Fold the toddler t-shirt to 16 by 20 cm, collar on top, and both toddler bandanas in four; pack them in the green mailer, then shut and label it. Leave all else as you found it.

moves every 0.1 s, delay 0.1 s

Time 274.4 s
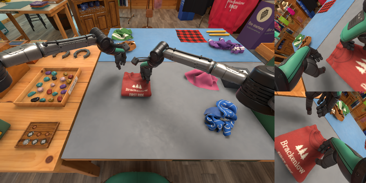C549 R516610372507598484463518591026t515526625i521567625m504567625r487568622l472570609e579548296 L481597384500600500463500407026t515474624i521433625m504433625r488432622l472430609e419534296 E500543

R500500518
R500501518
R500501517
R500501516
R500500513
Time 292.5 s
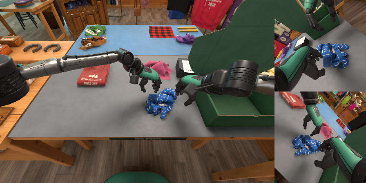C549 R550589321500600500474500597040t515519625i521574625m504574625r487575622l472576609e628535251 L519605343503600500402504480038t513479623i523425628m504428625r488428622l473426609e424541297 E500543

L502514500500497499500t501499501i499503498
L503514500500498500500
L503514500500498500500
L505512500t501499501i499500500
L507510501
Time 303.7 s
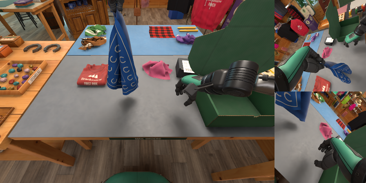C549 R550589321500600500474500597040t515519625i521574625m504574625r487575622l472576609e628535251 L491517340500600500424500435000t514464626i525453625m503450626r487453622l473451609e406500282 E500543

hold
hold
hold
hold
hold
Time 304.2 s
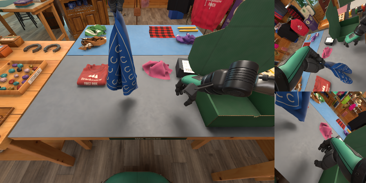C549 R550589321500600500474500597040t515519625i521574625m504574625r487575622l472576609e628535251 L491517340500600500424500435000t514464626i525453625m503450626r487453622l473451609e406500282 E500543

hold
hold
hold
hold
hold
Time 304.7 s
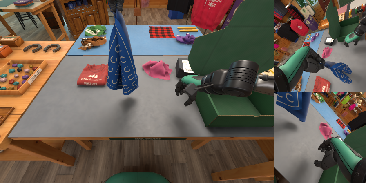C549 R550589321500600500474500597040t515519625i521574625m504574625r487575622l472576609e628535251 L491517340500600500424500435000t514464626i525453625m503450626r487453622l473451609e406500282 E500543

hold
hold
hold
hold
hold
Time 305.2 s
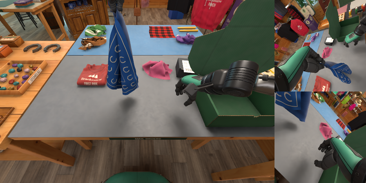C549 R550589321500600500474500597040t515519625i521574625m504574625r487575622l472576609e628535251 L491517340500600500424500435000t514464626i525453625m503450626r487453622l473451609e406500282 E500543

hold
hold
hold
hold
hold
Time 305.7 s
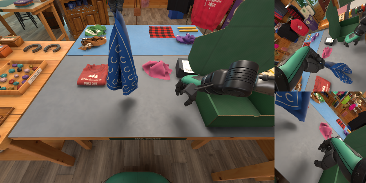C549 R550589321500600500474500597040t515519625i521574625m504574625r487575622l472576609e628535251 L491517340500600500424500435000t514464626i525453625m503450626r487453622l473451609e406500282 E500543

hold
hold
hold
hold
hold
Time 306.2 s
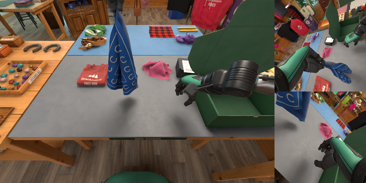C549 R550589321500600500474500597040t515519625i521574625m504574625r487575622l472576609e628535251 L491517340500600500424500435000t514464626i525453625m503450626r487453622l473451609e406500282 E500543

hold
hold
hold
hold
hold
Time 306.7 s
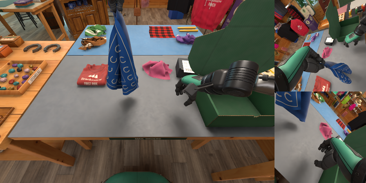C549 R550589321500600500474500597040t515519625i521574625m504574625r487575622l472576609e628535251 L491517340500600500424500435000t514464626i525453625m503450626r487453622l473451609e406500282 E500543

hold
hold
hold
R499496501500501503500t500498500i500502500m500502500r500502500l500502500
R497491502499501506500
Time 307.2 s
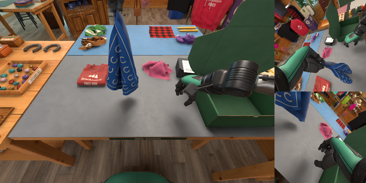C549 R550589321500600500474500597040t515519625i521574625m504574625r487575622l472576609e628535251 L491517340500600500424500435000t514464626i525453625m503450626r487453622l473451609e406500282 E500543

R496487503498502508500l500502500
R494486503498502509500
R493485504498503511500
R492484504498503512500
R491484504498504513500
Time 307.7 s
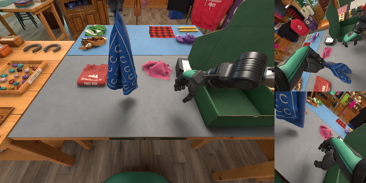C549 R546582323482598497478499598044t515518625i521576625m504576625r487577622l472579609e628534249 L491517340500600500424500435000t514464626i525453625m503450626r487453622l473451609e406500282 E500543

R490484504498504513500
R488485505497504514500
R487486505497503515500
R485487505497503516500
R485489505498504516500
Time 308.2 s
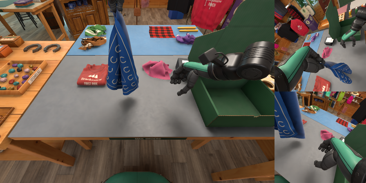C549 R539574326458591494485499599044t515518625i521576625m504576625r487577622l472579609e629533249 L491517340500600500424500435000t514464626i525453625m503450626r487453622l473451609e406500282 E500543

R484491505498504515500
R483492504497504515500
R482494504497504516500
R482496504498504516500
R482498504499504515500
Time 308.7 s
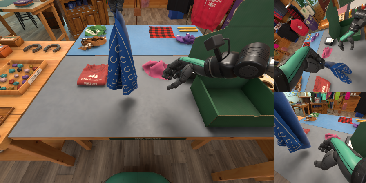C549 R529570328435576495492500600044t515518625i521576625m504576625r487577622l472579609e628535251 L491517340500600500424500435000t514464626i525453625m503450626r487453622l473451609e406500282 E500543

R481498504500503514500
R481498504500503514500
R481499503499503513500
R482500502499503512500
R483500502500503510500
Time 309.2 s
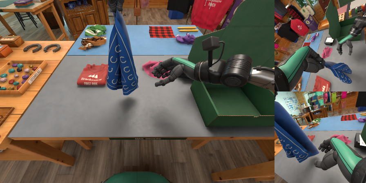C549 R520569330420560497496500600044t515518625i521576625m504576625r487577622l472579609e626539255 L491517340500600500424500435000t514464626i525453625m503450626r487453622l473451609e406500282 E500543

R485500502500502509500e496507508
R487500502500502508500
R493500502
L500499500
R500499500500500500500
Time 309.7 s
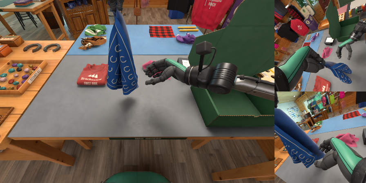C549 R514569331413550500499500600044t515518625i521576625m504576625r487577622l472579609e625542257 L491517340500600500424500435000t514464626i525453625m503450626r487453622l473451609e406500282 E500543

hold
hold
R500500502500497500500
R500499504500494500500
R499498506500491500500
R498498506500490500500
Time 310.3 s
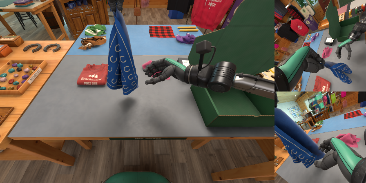C549 R513568332413550495494500600044t515518625i521576625m504576625r487577622l472579609e624540259 L491517340500600500424500435000t514464626i525453625m503450626r487453622l473451609e406500282 E500543

R497498506500489500500
R496498505500488500500
R495498504500486500500
R494499503500486500500
R493499502500486500500
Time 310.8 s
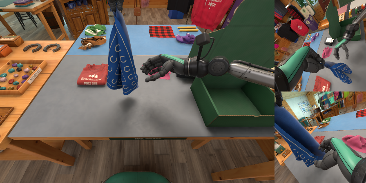C549 R511568334417550475471500596044t515518625i521576625m504576625r487577622l472579609e621542265 L491517340500600500424500435000t514464626i525453625m503450626r487453622l473451609e406500282 E500543

R492499501500487500500
R491501499501491500500
R490503497
R490505495
R490506493
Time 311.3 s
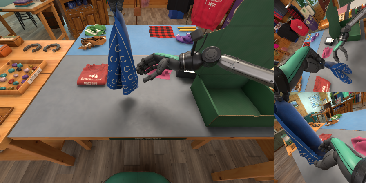C549 R507568333421550464459500591044t515518625i521576625m504576625r487577622l472579609e617546270 L491517340500600500424500435000t514464626i525453625m503450626r487453622l473451609e406500282 E500543

R490507493e498498503
R491506494
hold
hold
R500500500
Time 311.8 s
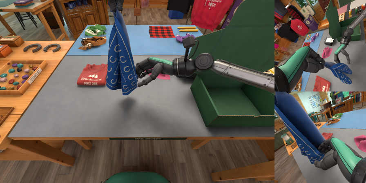C549 R504571331421550465459500591044t515518625i521576625m504576625r487577622l472579609e616545271 L491517340500600500424500435000t514464626i525453625m503450626r487453622l473451609e406500282 E500543

hold
hold
hold
hold
hold
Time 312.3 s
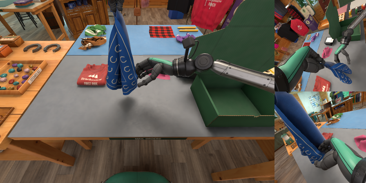C549 R504571331421550465459500591044t515518625i521576625m504576625r487577622l472579609e616545271 L491517340500600500424500435000t514464626i525453625m503450626r487453622l473451609e406500282 E500543

hold
hold
hold
hold
hold
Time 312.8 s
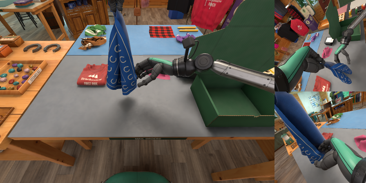C549 R504571331421550465459500591044t515518625i521576625m504576625r487577622l472579609e616545271 L491517340500600500424500435000t514464626i525453625m503450626r487453622l473451609e406500282 E500543

hold
hold
hold
hold
hold
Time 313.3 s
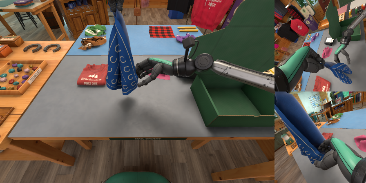C549 R504571331421550465459500591044t515518625i521576625m504576625r487577622l472579609e616545271 L491517340500600500424500435000t514464626i525453625m503450626r487453622l473451609e406500282 E500543

hold
hold
R499500499t500503500i500498500m500498500r500498500l500497500
R498501499t500506500i500495500m500495500r500495500l500494500
R498501499i500495500m500495500r500495500l500494500
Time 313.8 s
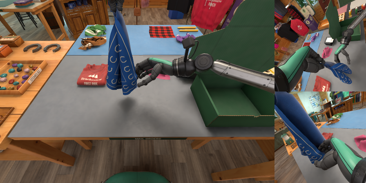C549 R503572330421550465459500591037t515521625i521573626m504573625r487574622l472574609e616546271 L491517340500600500424500435000t514464626i525453625m503450626r487453622l473451609e406500282 E500543

R498501499t500505500i500495500m500495500r500495500l500494500
R498501499t500505500i500495500m500495500r500495500l500494500
R498501499i500495500m500495500r500495500l500495500
Rt500505500i500494500m500495500r500495500l500495500
Rt500505500i500494500m500495500r500495500l500495500
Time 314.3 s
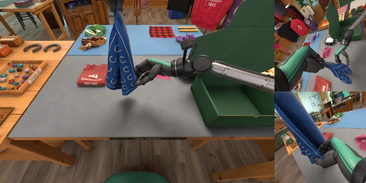C549 R502572330421550465459500591022t515528625i521565626m504565625r487566622l472566609e616546271 L491517340500600500424500435000t514464626i525453625m503450626r487453622l473451609e406500282 E500543

Rt500505500i500494500m500495500r500495500l500495500
Rt500505500i500494500m500495500r500495500l500495500
Rt500505500i500494500m500495500r500495500l500495500
Rt500505500i500494500m500495500r500495500l501495500
Rt500505500i500494500m500494500r500495500l501495500
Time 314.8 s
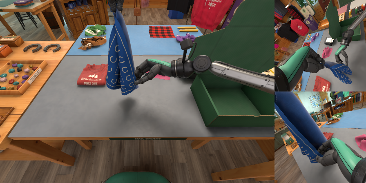C549 R502572330421550465459500591006t515536625i521556626m504557626r487558622l472558609e616546271 L491517340500600500424500435000t514464626i525453625m503450626r487453622l473451609e406500282 E500543

Rt500505500i500494500m500494500r500495500l500495500
Rt500506500i500493499m500494500r500495500l500495500
Rt500506500i500493499m500494500r500495500l500495500
Rt500507499m500494499r500494500l500495500
Rt500507499r500494500
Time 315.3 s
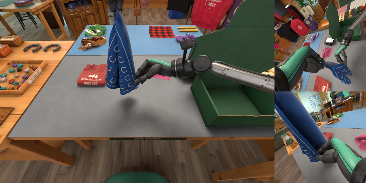C549 R502572330421550465459500591000t515539626i521551626m503550626r487550622l472550609e616546271 L491517340500600500424500435000t514464626i525453625m503450626r487453622l473451609e406500282 E500543

Rt501511496i499494498m501497498
Rt502518493i499489496m501496497
Rt502524489i498486494m501494496
Rt502524490
hold
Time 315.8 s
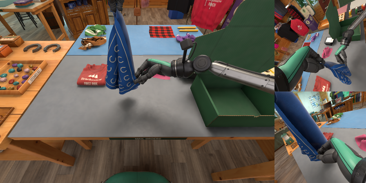C549 R502572330421550465459500591000t514541625i519551626m504549625r487547622l472549609e616546271 L491517340500600500424500435000t514464626i525453625m503450626r487453622l473451609e406500282 E500543

hold
hold
hold
hold
hold
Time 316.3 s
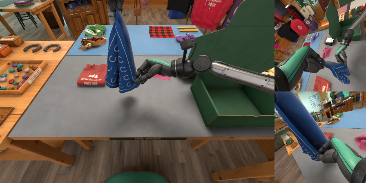C549 R502572330421550465459500591000t514541625i519551626m504549625r487547622l472549609e616546271 L491517340500600500424500435000t514464626i525453625m503450626r487453622l473451609e406500282 E500543

hold
hold
hold
hold
hold
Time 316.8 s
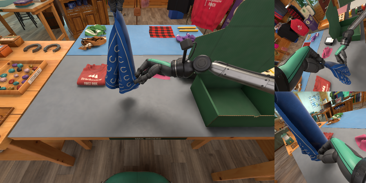C549 R502572330421550465459500591000t514541625i519551626m504549625r487547622l472549609e616546271 L491517340500600500424500435000t514464626i525453625m503450626r487453622l473451609e406500282 E500543

hold
hold
hold
hold
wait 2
R503498499501501497500 L497501499500498500500
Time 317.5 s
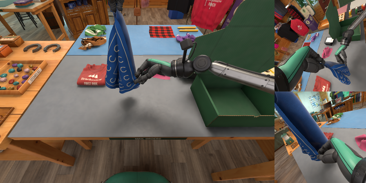C549 R502572330421550465459500591000t514541625i519551626m504549625r487547622l472549609e616546271 L491517340500600500424500435000t514464626i525453625m503450626r487453622l473451609e406500282 E500543

R506496499502501495500 L494502498500496500500
R509493499503502493500 L491503497500494500500
R510493499503503491500 L490503497500493500500
R511491500504503489500 L490505497500492500500
R511490499504503489500 L489506497500492500500
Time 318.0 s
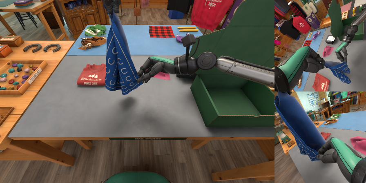C549 R506570330426560470462500593000t514541625i519551626m504549625r487547622l472549609e618539270 L487518339500600500429500429000t514464626i525453625m503450626r487453622l473451609e403501279 E500543

R512489499504503488500 L488507497500491500500
R512488498504504487500 L488507496500490500500
R512487499505504486500t503522491 L488509496500490501500
R511486499506504486500 L488510495500490501500
R511485499505504485500 L488511496500489500500
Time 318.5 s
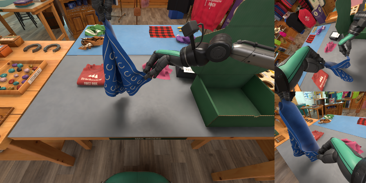C549 R513565330439577479469501595000t514541625i519551626m504549625r487547622l472549609e620532268 L481522337500600500442500419000t514464626i525453625m503450626r487453622l473451609e398502275 E500543

R510484499505504485500 L488511496500489500500
R509484500504504484500e495483507 L489513496500489500500
R508483500504504484500e493482509 L489514495500489500500
R508482501504503484500e493482509 L490514496500489500500
R508482501503503485500 L490514496500490500500
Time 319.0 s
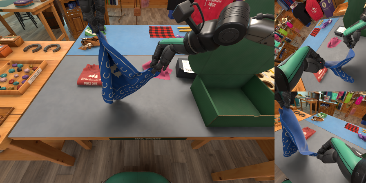C549 R519557330463592491476500597000t514542625i519551626m504549625r487547622l472549609e618524271 L475530335500600500460500408000t514463625i525453625m503450626r487453622l473451609e394504271 E500543

R507482501503503486500 L491515497500490500500
R506483501503504486500 L492516496500490500500
R505483502503503486500 L493515497500490501500e496500495
R504483503503503487500 L493515497500491501500
R503484502502502488500 L494514497500492500500
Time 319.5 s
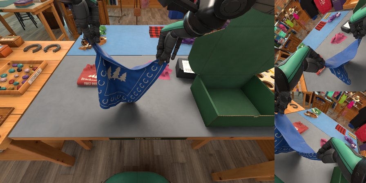C549 R523549331483599496481501598000t514542625i519552626m504549625r487547622l472549609e613517276 L471537334500600500475500403000t513462625i525453625m503450626r487453622l473451609e391505269 E500543

R503486502502503489500 L495513497499493500500
R503488501502502491500 L495511498500494500500
R502490501502502493500 L496509498500495500500
R501493501501501496500 L498506498500497500500
L500502499
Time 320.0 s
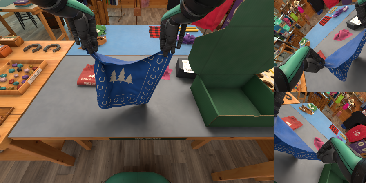C549 R525543332499600500486500599000t514542625i519552626m504549625r487547622l472549609e608512279 L469543332500600500486500401000t513462625i525453625m503450626r487453622l473451609e390507268 E500543

hold
hold
hold
R500500499
hold
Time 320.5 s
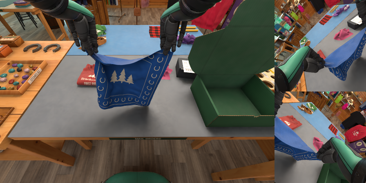C549 R525543333499600500486500599000t514542625i519552626m504549625r487547622l472549609e608512279 L469543332500600500486500401000t513462625i525453625m503450626r487453622l473451609e390507268 E500543

hold
hold
hold
hold
hold
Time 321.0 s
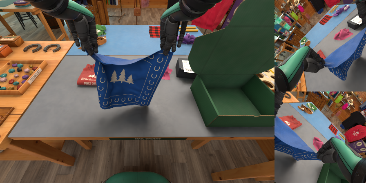C549 R525543332499600500486500599000t514542625i519552626m504549625r487547622l472549609e608512279 L469543332500600500486500401000t513462625i525453625m503450626r487453622l473451609e390507268 E500543

hold
hold
hold
R500500501 L501500501
R501500503 L501500503 B498501500
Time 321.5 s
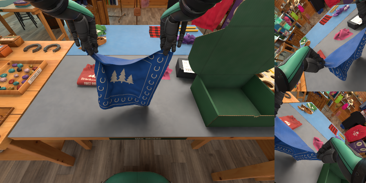C549 R525543333499600500486500599000t514542625i519552626m504549625r487547622l472549609e608512279 L469543332500600500486500401000t513462625i525453625m503450626r487453622l473451609e390507268 E500543

R502500505 L502500505 B495502500
R503499507 L502499507 B492502500
R503498509 L503499508 B490503500
R504499511 L504499511 B488504500
R504500513 L505500513 B486505500
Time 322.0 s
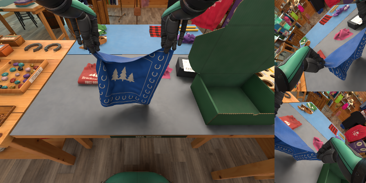C549 R526543337499600500486500599000t514542625i519552626m504549625r487547622l472549609e608512280 L470543337500600500486500401000t513462625i525453625m503450626r487453622l473451609e392507271 E500543

R504500515e498498501 L504499515 B485505500
R505500515 L505499515 B485505500
R506499514 L505499514 B485505500
R506500514 L505501513 B485505501
R505500513 L505500513 B486505500
